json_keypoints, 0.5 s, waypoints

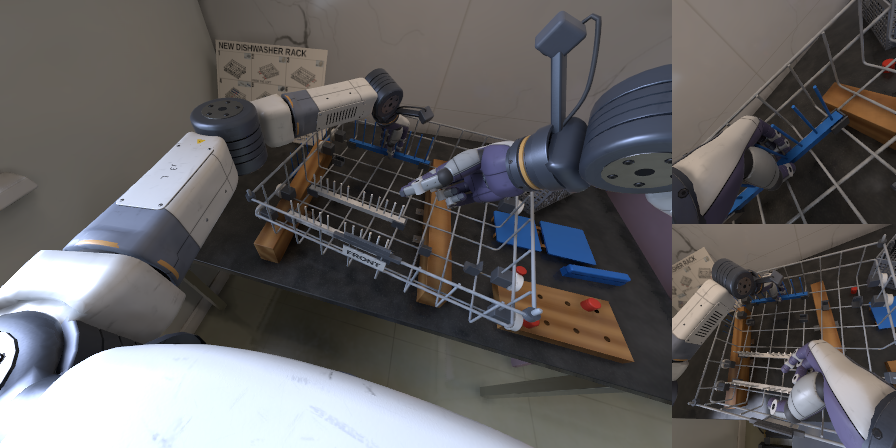R 415 -18 259, -14 81 -57, 84 -20 -50, 27, tips 16 18 125, 15 76 126, 7 43 74, -10 40 66, -21 39 60. L 743 26 96, -2 -1 -100, -94 33 1, 8, tips 15 -34 124, 22 -58 125, 4 -56 125, -12 -53 121, -28 -54 110. Base. Camera 121 22 509, 59 17 -79, 28 -96 0
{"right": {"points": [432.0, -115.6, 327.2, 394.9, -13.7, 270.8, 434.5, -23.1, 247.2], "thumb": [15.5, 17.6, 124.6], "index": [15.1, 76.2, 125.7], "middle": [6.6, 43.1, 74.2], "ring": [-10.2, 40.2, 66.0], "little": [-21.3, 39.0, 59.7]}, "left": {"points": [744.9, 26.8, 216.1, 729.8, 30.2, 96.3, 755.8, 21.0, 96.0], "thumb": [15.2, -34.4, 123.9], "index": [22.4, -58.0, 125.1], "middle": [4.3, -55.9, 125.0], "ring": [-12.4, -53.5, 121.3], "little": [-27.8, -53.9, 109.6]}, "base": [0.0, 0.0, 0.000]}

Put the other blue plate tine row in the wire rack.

{"right": {"points": [432.6, -116.0, 327.0, 395.4, -14.0, 270.7, 435.1, -23.5, 247.1], "thumb": [15.5, 17.7, 124.6], "index": [15.2, 76.7, 125.8], "middle": [6.6, 43.1, 74.3], "ring": [-10.3, 40.3, 65.6], "little": [-21.0, 38.9, 59.7]}, "left": {"points": [745.0, 25.9, 200.6, 732.9, 27.9, 80.8, 751.7, 21.2, 80.5], "thumb": [24.2, -85.4, 88.9], "index": [19.1, -27.9, 109.0], "middle": [5.3, -40.9, 118.0], "ring": [-11.6, -46.7, 118.3], "little": [-27.8, -52.9, 109.6]}}
